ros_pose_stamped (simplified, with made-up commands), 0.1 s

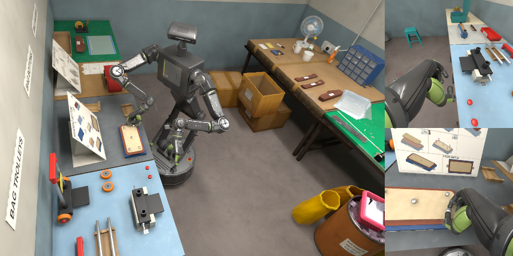R 402 -47 43, 35 29 -89, 64 -77 0, 3, tips 18 33 106, 19 58 108, 6 45 63, -10 42 56, -22 42 51. L 519 391 173, 56 -16 -82, -27 -96 1, 13, tips 18 -27 106, 17 -67 107, 6 -43 74, -10 -40 66, -21 -39 60. Base. Camera 1219 944 1332, -61 -38 -70, -64 76 15
right_pose: {position: {x: 0.4019, y: -0.0473, z: 0.0433}, orientation: {x: -0.915, y: -0.330, z: -0.218, w: 0.081}}
right_gripper: {position: 0.0033}
right_thumb: {thumb_x: 0.0183, thumb_y: 0.0332, thumb_z: 0.1063}
right_index: {index_x: 0.0191, index_y: 0.0582, index_z: 0.1084}
right_middle: {middle_x: 0.0062, middle_y: 0.0448, middle_z: 0.0625}
right_ring: {ring_x: -0.0105, ring_y: 0.0421, ring_z: 0.0560}
right_little: {little_x: -0.0219, little_y: 0.0415, little_z: 0.0509}
left_pose: {position: {x: 0.5192, y: 0.3913, z: 0.1733}, orientation: {x: 0.944, y: -0.126, z: 0.300, w: 0.045}}
left_gripper: {position: 0.0135}
left_thumb: {thumb_x: 0.0176, thumb_y: -0.0269, thumb_z: 0.1060}
left_index: {index_x: 0.0174, index_y: -0.0674, index_z: 0.1074}
left_middle: {middle_x: 0.0064, middle_y: -0.0434, middle_z: 0.0744}
left_ring: {ring_x: -0.0099, ring_y: -0.0404, ring_z: 0.0661}
left_little: {little_x: -0.0214, little_y: -0.0387, little_z: 0.0597}
base: {forward: 0.0000, left: 0.0000, turn_left: 0.000}

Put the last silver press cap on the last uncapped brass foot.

right_pose: {position: {x: 0.4017, y: -0.0473, z: 0.0397}, orientation: {x: -0.915, y: -0.330, z: -0.218, w: 0.081}}
right_gripper: {position: 0.0000}
right_thumb: {thumb_x: 0.0184, thumb_y: 0.0392, thumb_z: 0.1032}
right_index: {index_x: 0.0198, index_y: 0.0503, index_z: 0.1034}
right_middle: {middle_x: 0.0062, middle_y: 0.0443, middle_z: 0.0628}
right_ring: {ring_x: -0.0107, ring_y: 0.0423, ring_z: 0.0559}
right_little: {little_x: -0.0215, little_y: 0.0415, little_z: 0.0508}
left_pose: {position: {x: 0.5193, y: 0.3914, z: 0.1733}, orientation: {x: 0.944, y: -0.126, z: 0.300, w: 0.045}}
left_gripper: {position: 0.0136}
left_thumb: {thumb_x: 0.0175, thumb_y: -0.0269, thumb_z: 0.1060}
left_index: {index_x: 0.0175, index_y: -0.0672, index_z: 0.1073}
left_middle: {middle_x: 0.0064, middle_y: -0.0434, middle_z: 0.0746}
left_ring: {ring_x: -0.0099, ring_y: -0.0405, ring_z: 0.0662}
left_little: {little_x: -0.0212, little_y: -0.0386, little_z: 0.0597}
base: {forward: 0.0001, left: 0.0000, turn_left: 0.000}
